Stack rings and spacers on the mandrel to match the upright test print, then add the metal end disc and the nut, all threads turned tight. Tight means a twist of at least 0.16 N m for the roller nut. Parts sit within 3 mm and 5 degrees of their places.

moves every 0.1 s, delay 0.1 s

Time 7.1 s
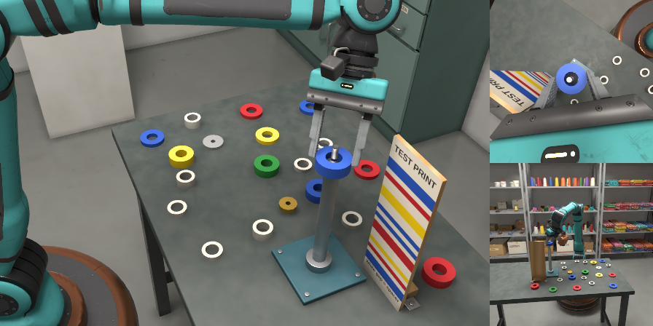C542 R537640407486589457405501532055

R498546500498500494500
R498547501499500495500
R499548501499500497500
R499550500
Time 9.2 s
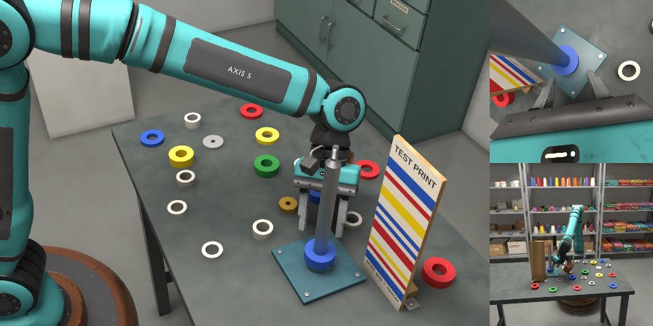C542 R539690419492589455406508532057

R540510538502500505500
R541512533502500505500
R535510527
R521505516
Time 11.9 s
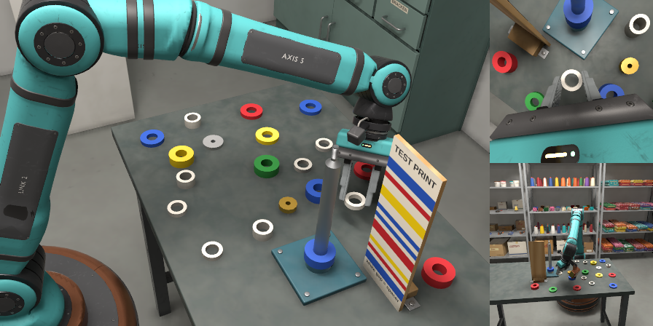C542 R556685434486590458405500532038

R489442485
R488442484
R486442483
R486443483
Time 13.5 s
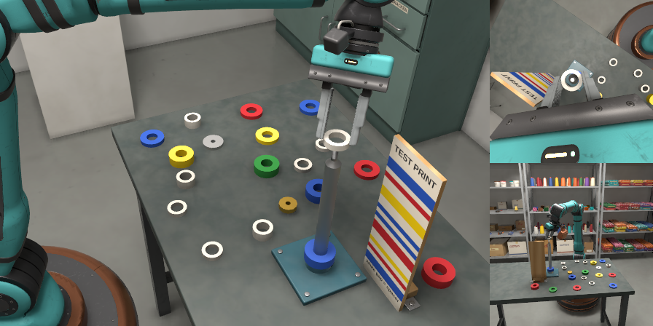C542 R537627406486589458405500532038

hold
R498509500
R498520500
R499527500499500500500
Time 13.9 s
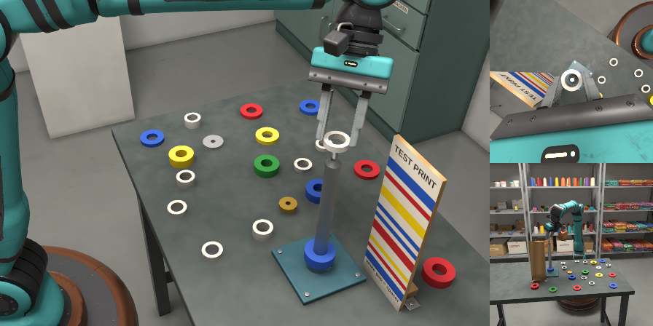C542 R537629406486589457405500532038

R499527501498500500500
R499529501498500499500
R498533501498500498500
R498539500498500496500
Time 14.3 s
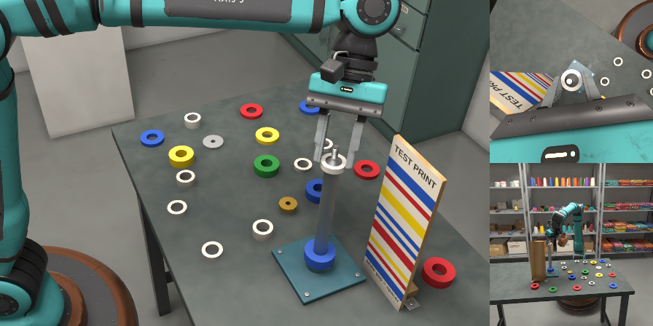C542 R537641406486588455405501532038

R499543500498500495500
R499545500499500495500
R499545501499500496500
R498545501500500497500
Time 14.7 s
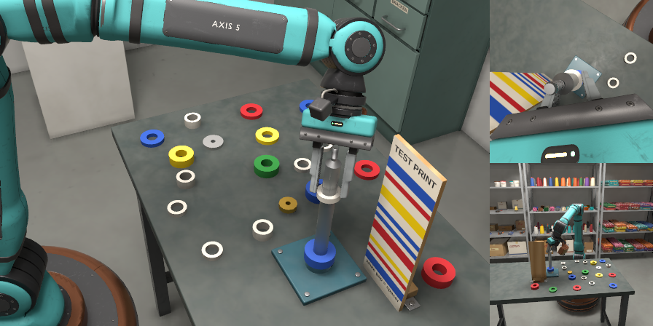C542 R537657406490588453406507533038

R499545501
R499545500
R499544500
R498541500
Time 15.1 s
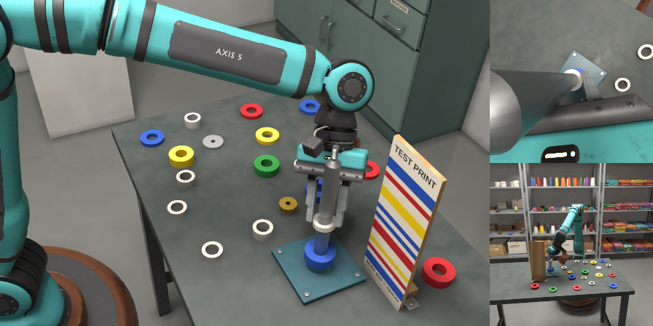C542 R537675406492588453406509533038

R498536501
R499527501
R499519501500499500519
hold
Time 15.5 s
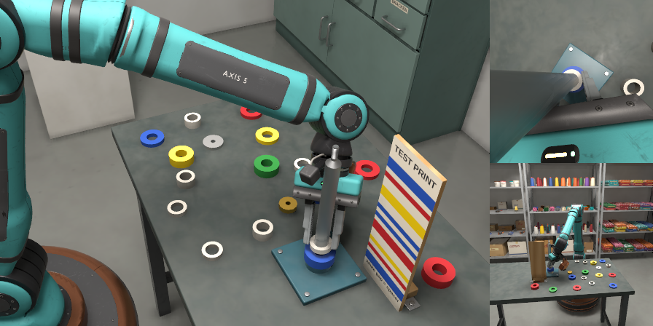C542 R537687406492588453406509532038

R498503500
hold
hold
hold
R500493517500500500516
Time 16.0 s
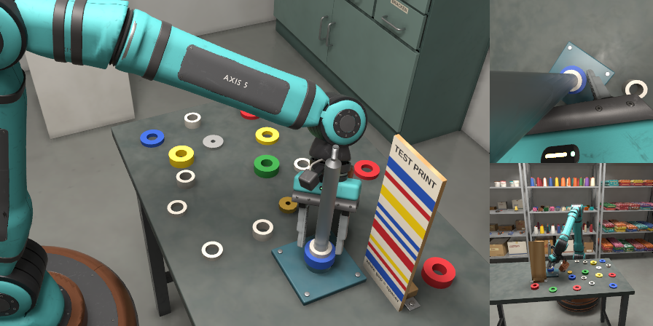C542 R537689406492588453406509532057

R502489534
R507489549
R514493554501500501500
R523497556502501502500
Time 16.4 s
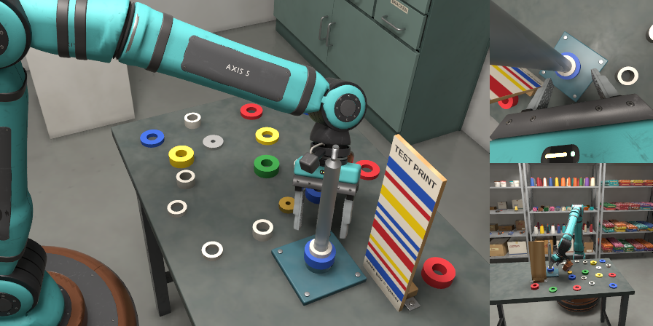C542 R538687417492588453406509532073

R529502556502501503500
R533505555502500503500
R534506555502500502500
R533507554502500502500
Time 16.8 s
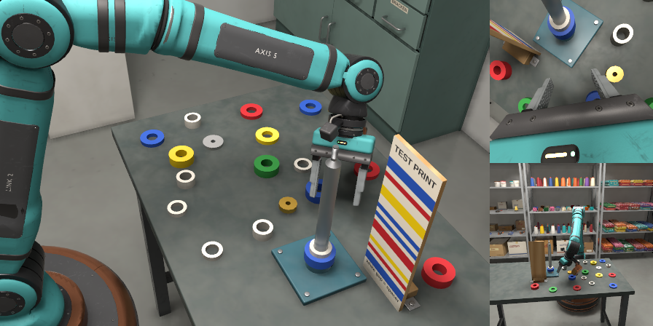C542 R548687437489589455406505532073

R533508554
R534510554502500502500
R533511552
R529511546
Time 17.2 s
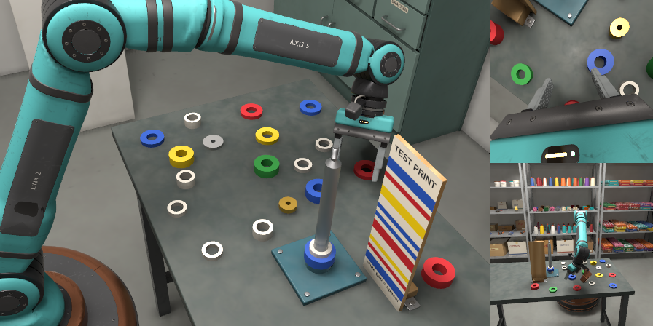C542 R561690457487589457405502533073

R523509538501499501500
R514504524
hold
hold
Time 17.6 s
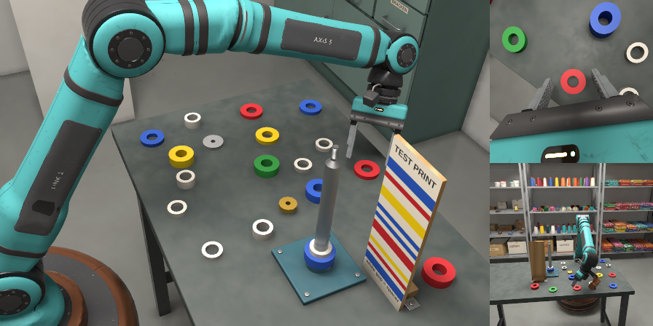C542 R571694472485589458405500532073

hold
R499500500
hold
hold
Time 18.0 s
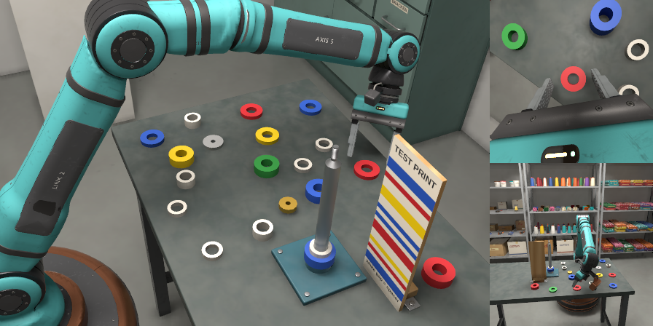C542 R571694473486590458405500532073

R499509500
R498518500
R498521500
R499515501
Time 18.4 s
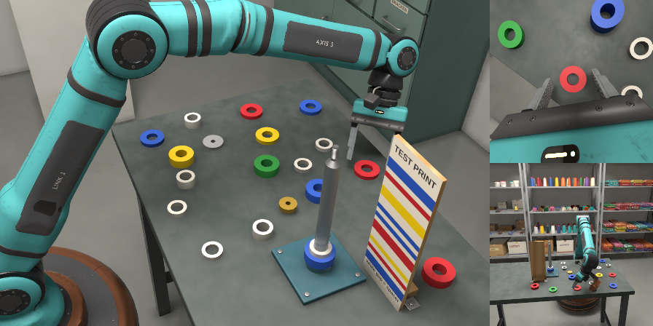C542 R571698473486589458405500532073

R499507500
R499502500
hold
R499498500500500500472
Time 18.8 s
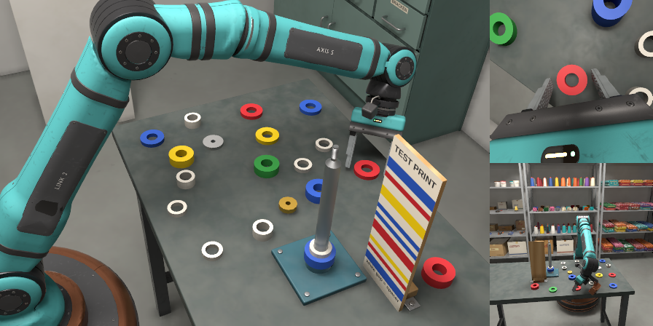C542 R571702473486589458405500532073

hold
hold
hold
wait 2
R499484500
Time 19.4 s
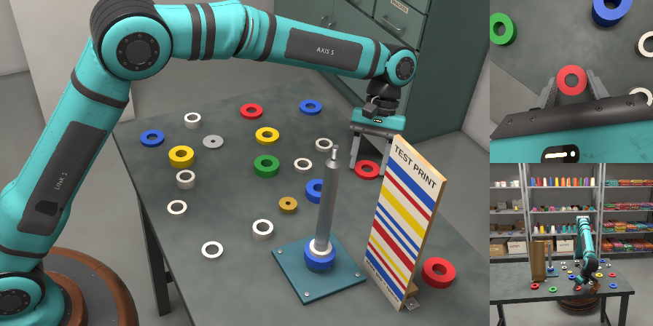C542 R571702473485589458405500532055

R498469499
R494454492500499499500
R490450483
R486449474500498500500
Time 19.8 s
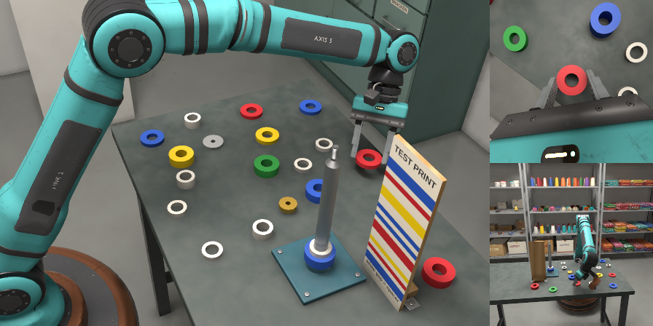C542 R570691471486590458405500531055

R483451468500498500500
R482453466500497500500
R481454465499497500500
R481454465499497500500
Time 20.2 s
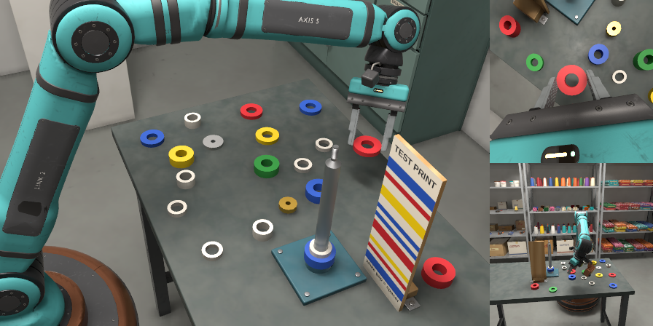C542 R564673459488590458404500528055

R481454465
R481453465500498500500
R481454465500497500500
R481454465500497500500
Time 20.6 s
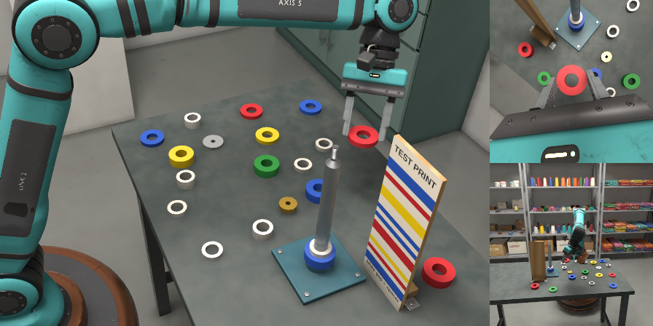C542 R558657446489590457403500525055

R480454465499497500500
R480455465499497500500
R480456464499497500500
R479458462500497500500
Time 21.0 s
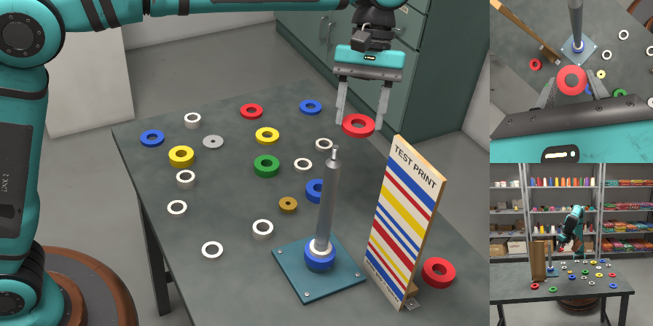C542 R551640433491590457402500521055

R478462459500497500500
R476470456500497500500
R475480454499497500500
R477491460
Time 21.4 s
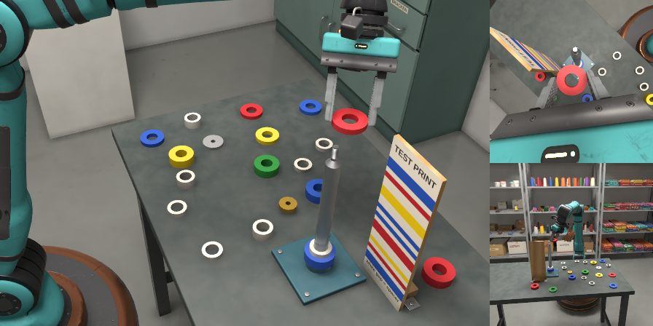C542 R543628417492590457401500517055

R482500469
R489502482
hold
hold
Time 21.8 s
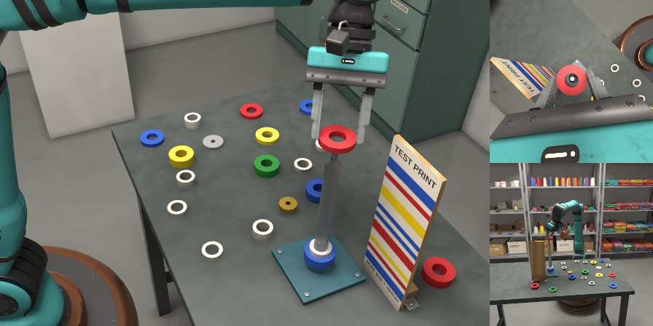C542 R537627406493589456401500516055

hold
R499509501
R499519500
R499526500499499500500
R499526500498499500500
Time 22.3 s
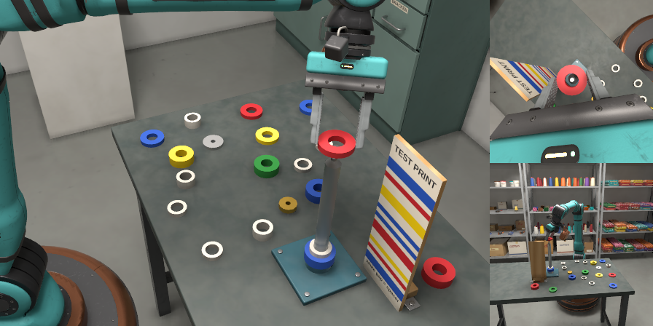C542 R537631406493589456401500516055

R498528501498500499500
R498531501498500497500
R498536501499500496500
R498540500499500495500
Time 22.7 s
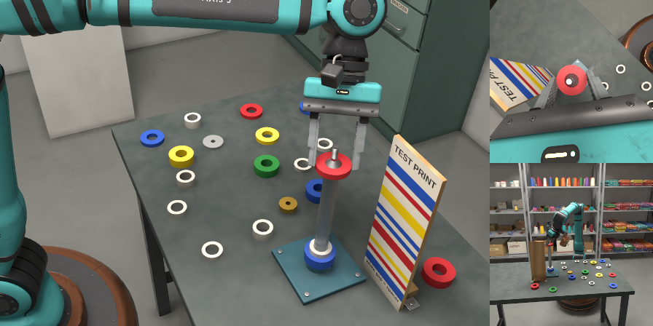C542 R537642406494588453401501516055

R499544500500500495500
R499544501500500495500
R499544501
R499544501
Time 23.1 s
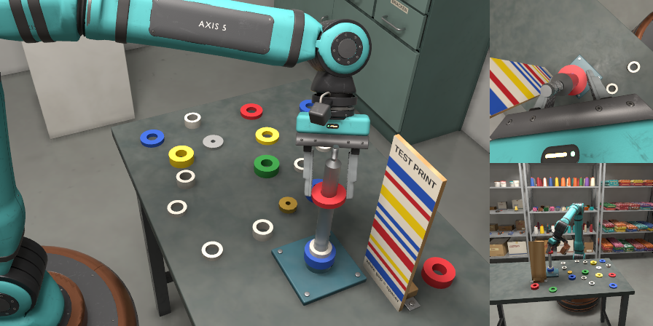C542 R537658406499588452402507516055

R499544500
R499543500
R499539500
R499534501
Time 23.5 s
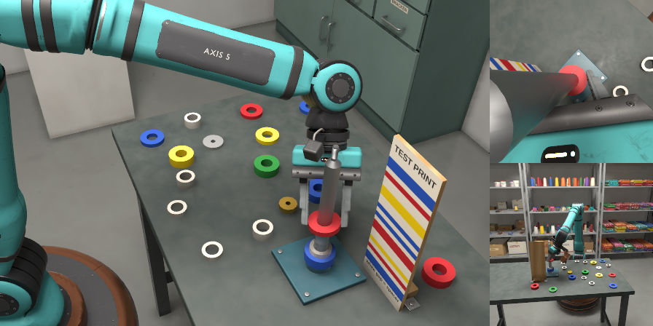C542 R537675406500588452402509516055

R499526501
R498518500500500500518
R498508500
R498502500
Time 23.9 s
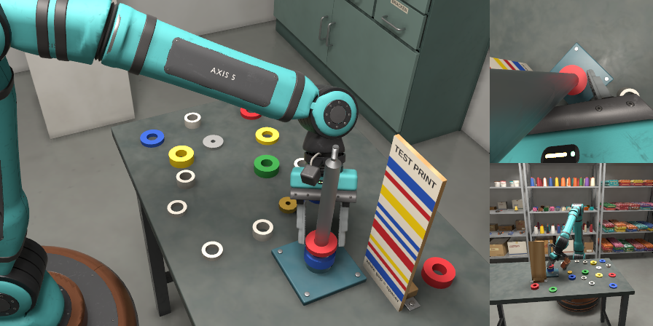C542 R537686406500588452402509516069

hold
hold
hold
R497494515
R496491530500500500484
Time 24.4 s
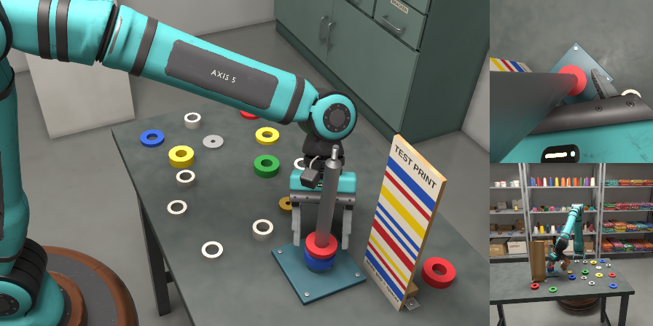C542 R537687406500588453402509516073

R495489546
R497491552500500501500
R502495556501500502500
R506500557
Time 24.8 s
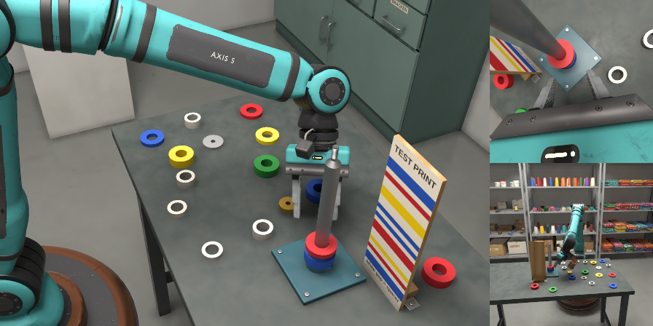C542 R536684423500588452402508515057

R509504557502500502500
R510505557
R511506557501500502500
R510506557501500502500
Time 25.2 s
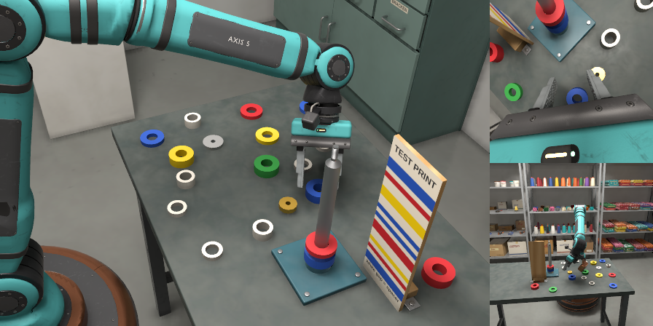C542 R540686444498589454401505515057

R510507557
R510507557501500501500
R511508557502500501500
R511509556502500502500
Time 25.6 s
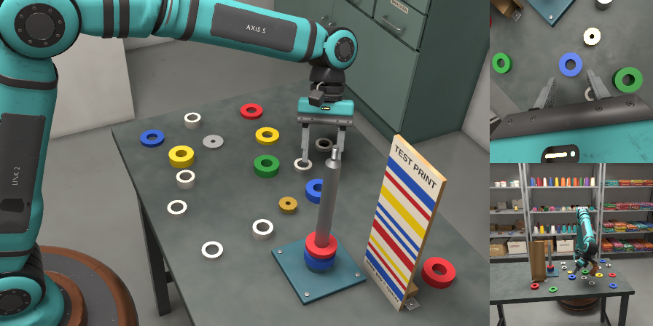C542 R544688466496589454401503515057

R511510555
R510511554501500502500
R509510548
R507508538
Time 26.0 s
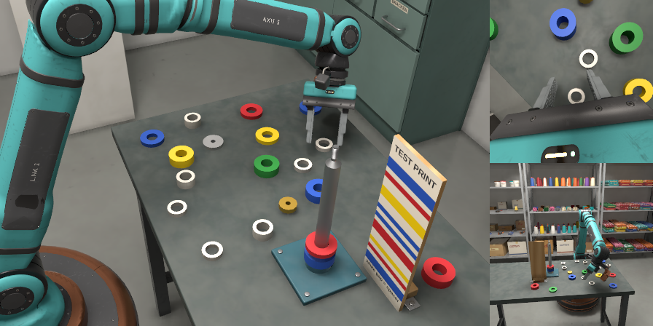C542 R548693486494589456401501515057

R504504523
hold
hold
hold
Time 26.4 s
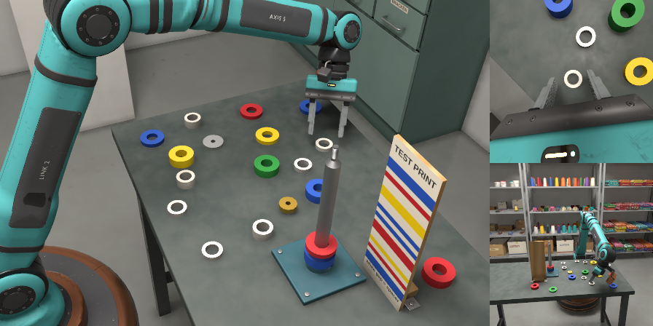C542 R550694494493589456401500515057

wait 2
R499509500
R499518500
R499521500
R499515499
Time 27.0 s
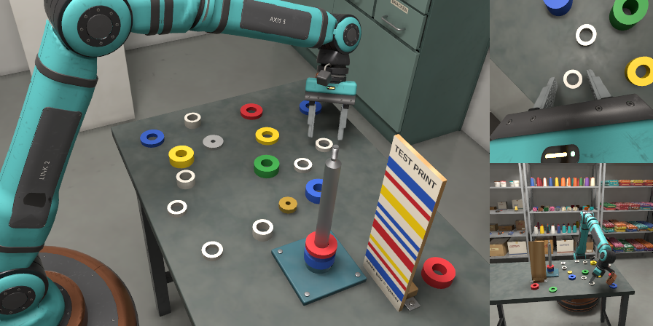C542 R550698494493590456401500515057

R499507499
hold
R499499500
R499499500500500500472
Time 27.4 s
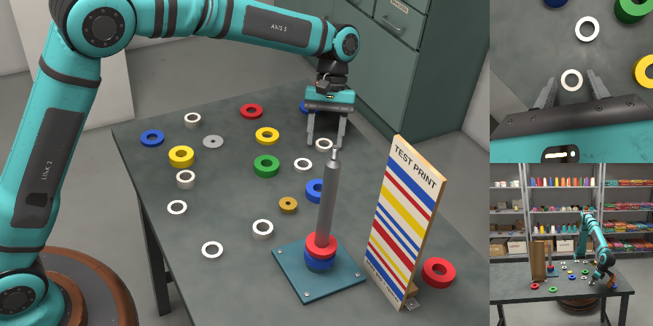C542 R550702494493589456401500515057

hold
hold
hold
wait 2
R499484499
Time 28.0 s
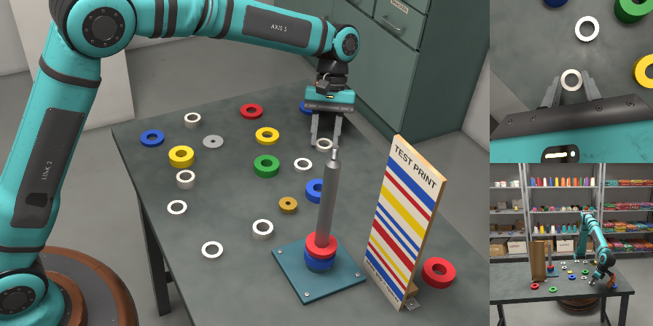C542 R550702494493589456401500515039

R499470497
R497457485
R495454472
R494454460
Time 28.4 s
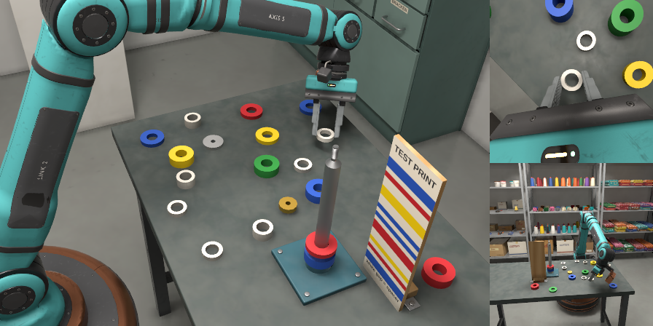C542 R549692491493589456401500515039

R493454455
R492455453
R492456452
R492456452
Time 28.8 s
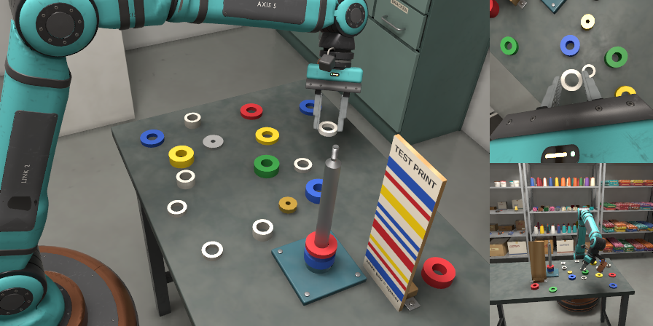C542 R547675475493590456401500515039

R493455453
R492455453
R492455453
R492455453
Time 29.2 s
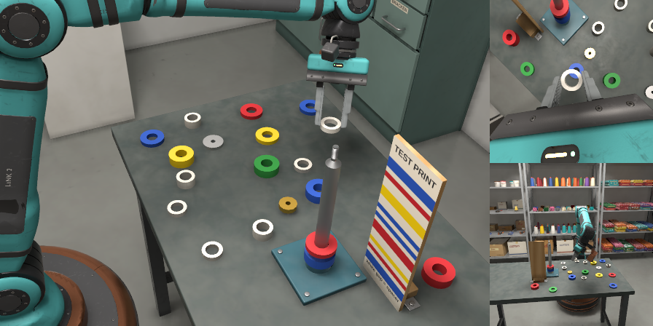C542 R545659457493590456401500515039

R492455453
R492456452
R492457451
R492458450
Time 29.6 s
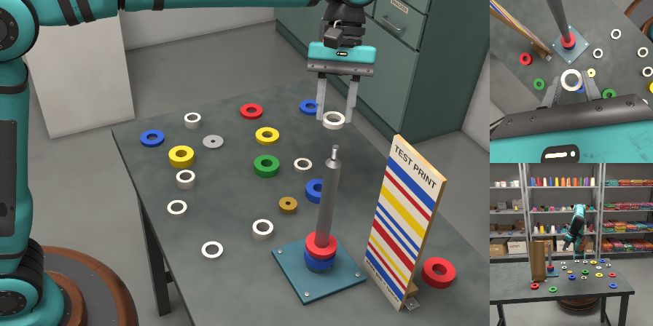C542 R542643439493590456401500515039

R491461449
R491466446
R491473445
R492485451
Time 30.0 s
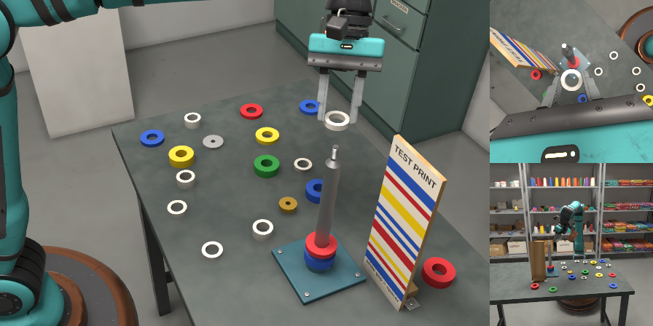C542 R539629420493590456401500515039

R493495461
R495500477
R497500490
hold
